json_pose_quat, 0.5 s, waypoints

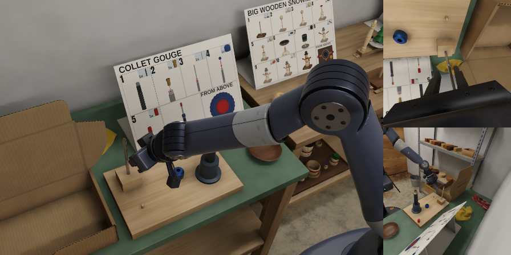R 521 424 183, 56 28 -78, -45 89 0, 34. Camera -105 562 959, 63 -29 -72, -37 -93 4
{"arm": {"position": [0.521, 0.424, 0.183], "rotation": [0.320, -0.217, 0.919, 0.076], "gripper": 0.034}}

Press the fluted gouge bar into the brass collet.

{"arm": {"position": [0.543, 0.436, 0.167], "rotation": [0.319, -0.221, 0.918, 0.077]}}
